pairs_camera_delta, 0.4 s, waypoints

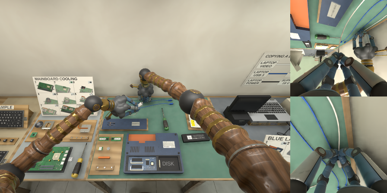R 6 24 1126, 2 61 79, 84 -44 32, 3, tips 0 -12 177, 13 1 178, 1 10 176, -14 -2 178. L -57 72 851, 68 13 72, -73 -2 68, 0, tips 0 8 183, 11 0 184, 2 -10 184, -13 2 185. Base. Camera 863, 0 -68 -73

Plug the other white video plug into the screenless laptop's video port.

R: position x=-2 y=+0 z=+0 rotation rx=+0.2 ry=-0.1 rz=+0.1 grip=+32 thumb thumb_x=+0 thumb_y=-14 thumb_z=+1 index index_x=+15 index_y=-1 index_z=+1 middle middle_x=-2 middle_y=+19 middle_z=+4 ring ring_x=-15 ring_y=+3 ring_z=+1 | L: position x=+0 y=+0 z=+1 rotation rx=-0.5 ry=+0.0 rz=+0.2 thumb thumb_x=+0 thumb_y=-16 thumb_z=-9 index index_x=-24 index_y=+0 index_z=-13 middle middle_x=-1 middle_y=+24 middle_z=-12 ring ring_x=+25 ring_y=-2 ring_z=-13 | base forward=+0 left=+1 turn_left=+0.0
